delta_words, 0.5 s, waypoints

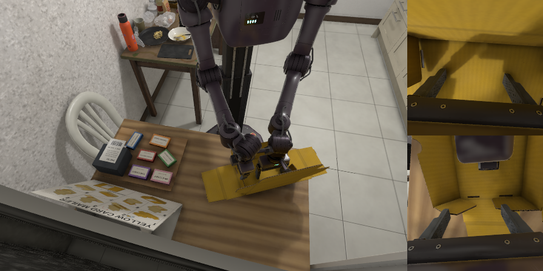R 108 817 386, -4 99 14, 23 15 -96, 89. L 247 890 382, 3 99 -12, -98 0 -21, 100. Base. Camera 906, -4 83 55, 100 5 0

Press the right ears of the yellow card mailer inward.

R right 4 down 20 near 17 tipaway 1 close 60 L right 2 down 12 away 3 tipaway 1 open 1 B500500500
